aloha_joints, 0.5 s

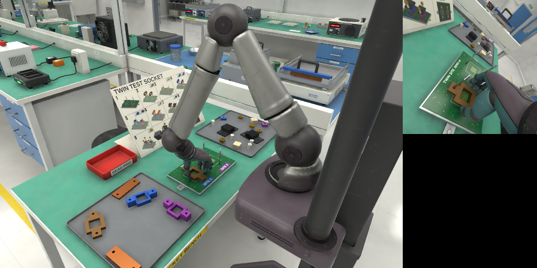R joints -6 40 18 120 -58 57 162, 394 17 33, 1 -1 -100, -1 -100 1, 50, tips 16 16 124, 21 81 126, 4 81 125, -12 77 122, -28 77 110. Torso joints 675. Base. Camera -96 616 680, 52 -67 -53, -79 -62 1
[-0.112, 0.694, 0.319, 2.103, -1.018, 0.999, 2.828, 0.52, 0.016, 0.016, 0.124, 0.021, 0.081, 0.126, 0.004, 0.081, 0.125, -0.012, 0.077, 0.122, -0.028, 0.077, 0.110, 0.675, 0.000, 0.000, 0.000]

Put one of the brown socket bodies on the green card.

[-0.115, 0.700, 0.315, 2.101, -1.023, 0.995, 2.834, 0.36, 0.016, 0.026, 0.123, 0.021, 0.075, 0.125, 0.004, 0.077, 0.124, -0.012, 0.077, 0.122, -0.027, 0.077, 0.110, 0.675, 0.000, 0.000, 0.000]
